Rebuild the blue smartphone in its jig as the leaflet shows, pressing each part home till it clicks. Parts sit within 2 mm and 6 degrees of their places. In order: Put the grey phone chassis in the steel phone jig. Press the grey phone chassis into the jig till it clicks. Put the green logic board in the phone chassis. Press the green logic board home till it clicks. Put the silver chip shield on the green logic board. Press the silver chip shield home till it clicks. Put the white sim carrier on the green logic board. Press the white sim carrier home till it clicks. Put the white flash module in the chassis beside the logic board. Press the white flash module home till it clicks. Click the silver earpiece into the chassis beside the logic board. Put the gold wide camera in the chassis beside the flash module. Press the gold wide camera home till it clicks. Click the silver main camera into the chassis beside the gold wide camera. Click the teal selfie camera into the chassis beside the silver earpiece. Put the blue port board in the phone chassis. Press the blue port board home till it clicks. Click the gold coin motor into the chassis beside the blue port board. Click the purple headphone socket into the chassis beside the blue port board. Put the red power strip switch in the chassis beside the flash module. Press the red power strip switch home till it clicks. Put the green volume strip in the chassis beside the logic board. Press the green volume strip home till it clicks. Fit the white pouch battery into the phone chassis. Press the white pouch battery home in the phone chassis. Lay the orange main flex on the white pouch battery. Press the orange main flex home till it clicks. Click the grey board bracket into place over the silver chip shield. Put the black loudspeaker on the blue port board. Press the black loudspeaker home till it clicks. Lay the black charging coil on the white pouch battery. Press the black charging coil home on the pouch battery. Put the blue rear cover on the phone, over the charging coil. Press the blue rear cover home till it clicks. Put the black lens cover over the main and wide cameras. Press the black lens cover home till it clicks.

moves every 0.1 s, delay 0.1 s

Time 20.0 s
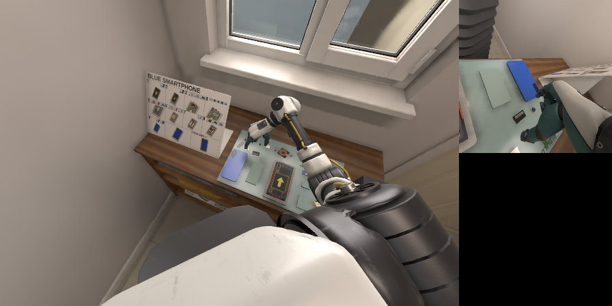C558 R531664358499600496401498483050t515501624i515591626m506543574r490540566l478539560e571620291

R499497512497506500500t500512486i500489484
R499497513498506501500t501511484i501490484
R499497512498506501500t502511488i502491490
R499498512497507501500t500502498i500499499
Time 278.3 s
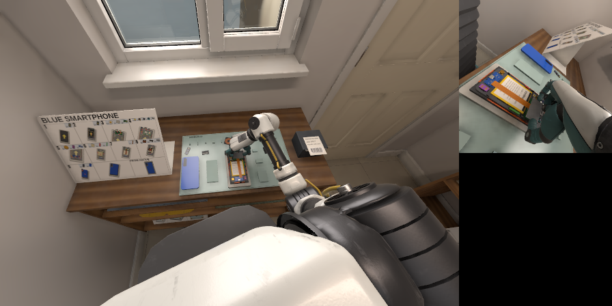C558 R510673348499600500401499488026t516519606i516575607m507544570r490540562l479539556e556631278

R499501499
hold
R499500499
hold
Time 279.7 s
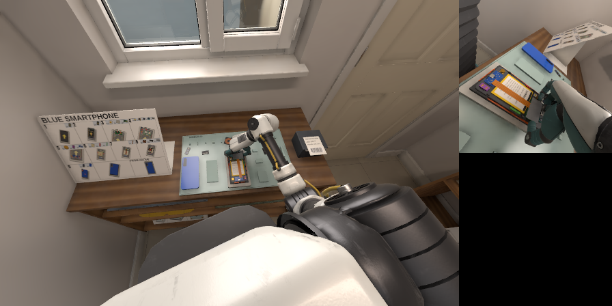C558 R510674348499600500401499488031t515515608i516578608m507544570r490540562l479539556e556631279

hold
Ri499503501
R499498499i499503501
R499496499
R501494499
R505494500
R512495501500500499500i500499500m500500502r500500502l500500502
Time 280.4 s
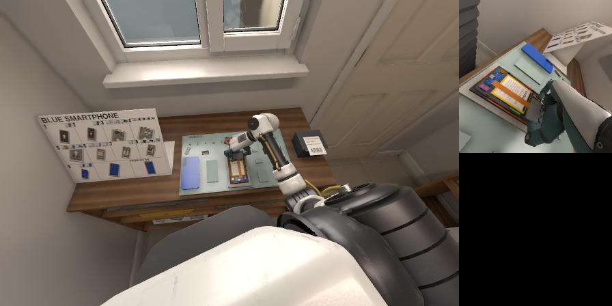C558 R511673348499600500401500488032t515515608i515580609m507544570r490540562l479539556e557631279

R518497501m500500503
R519498501m500500503r500500502
R514499500r500500502l500500502
Rm500500501r500500502
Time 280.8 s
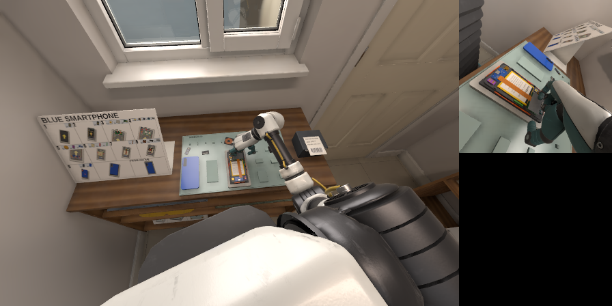C558 R517672349500600500401500488032t515515608i516579609m507544573r490540564l478539558e563629279

R501498499
hold
hold
hold
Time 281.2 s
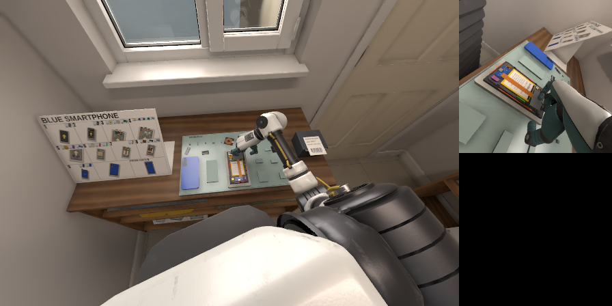C558 R518672349500600500401500488032t515515608i516579609m506544574r490540566l478539559e564628279

R500501499
R501503499
R500504499
R500503500
R499502500
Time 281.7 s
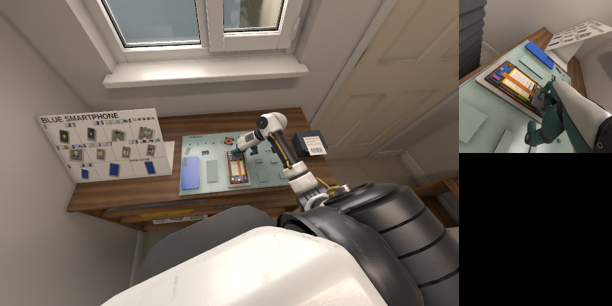C558 R518673349500600500401500488032t515515608i516579609m506544574r490540566l478539559e564629279

R500503500
hold
hold
hold
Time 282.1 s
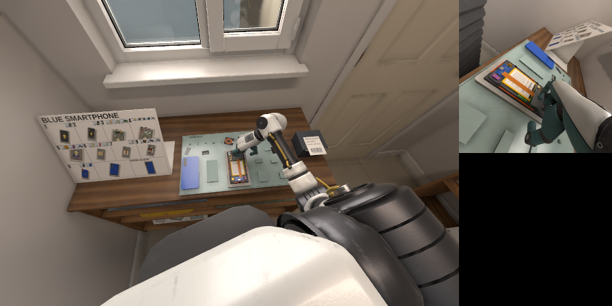C558 R518674349499600500401500488031t515515608i516579608m506544574r490540566l478539559e564629279

R500493499
R500485499
R499484500
hold
R499497499
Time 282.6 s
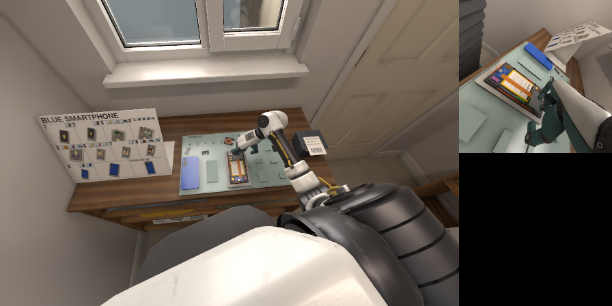C558 R518670349500600500401500488032t515515608i516579609m506544574r490540566l478539559e565628280

hold
hold
B501503498
B502512494
B505525488
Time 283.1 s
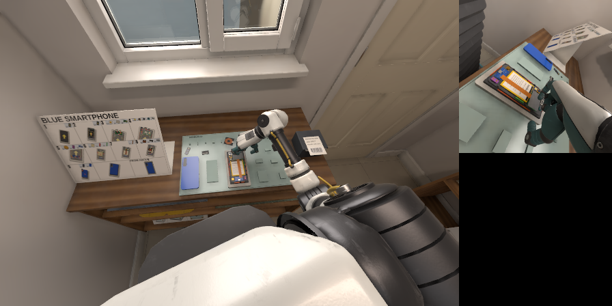C558 R518670349500600500401500488032t515515608i516579609m506544574r490540566l478539559e563628279

B508538481
B511550476
B512558472
B514563469
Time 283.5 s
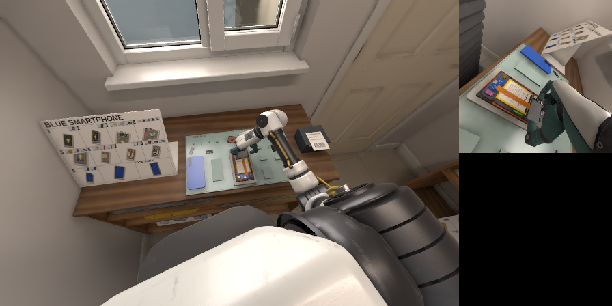C558 R517669348500600500401500488032t515515608i516579609m506544574r490540566l478539559e560628278

B514564468
B514563469
B513559471
B511552474
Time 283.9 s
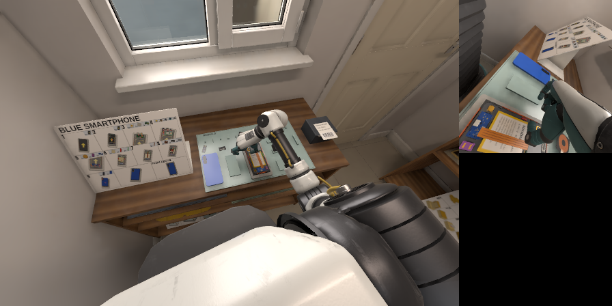C558 R519669349500600500401500488032t515515608i516579609m506544574r490540566l478539559e563628279

B509542479
B506529486
B503516492
hold
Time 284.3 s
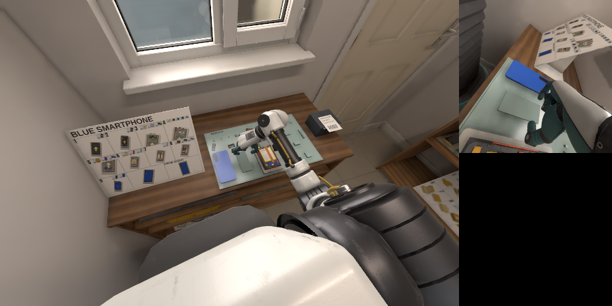C558 R520669349501600500401501488032t515515608i516579609m506544574r490540566l478539559e567628280

hold
hold
hold
hold
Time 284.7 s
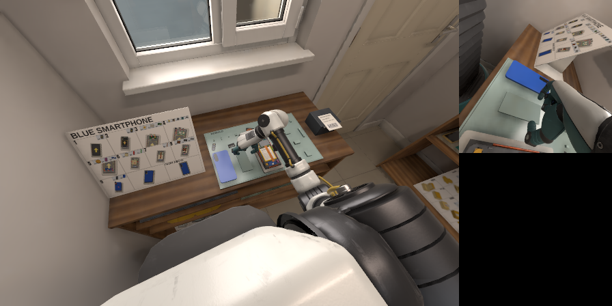C558 R518670349500600500401500488032t515515608i516579609m506544574r490540566l478539559e565628280

hold
hold
hold
R499498500t500501499i500499499
